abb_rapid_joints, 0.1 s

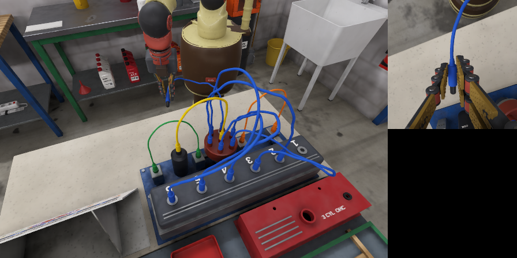R joints 16 11 46 65 -4 66 -19, 591 -178 175, -16 -2 -99, -9 100 -1, 14. Torso joints 250. Base. Camera 1178 -51 659, -65 -4 -76, -3 100 -2
MoveAbsJ [15.9,10.7,46.2,65.5,-4.0,65.9,-19.0], vmax, fine, tool0;
g_MoveTo 14.4;
Set_torso [250.2];
Set_base [0.0,0.0,0.0];

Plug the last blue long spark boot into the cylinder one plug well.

MoveAbsJ [11.2,7.3,46.7,69.1,-6.0,66.9,-26.3], vmax, fine, tool0;
g_MoveTo 0.0;
Set_base [-0.1,0.1,0.0];
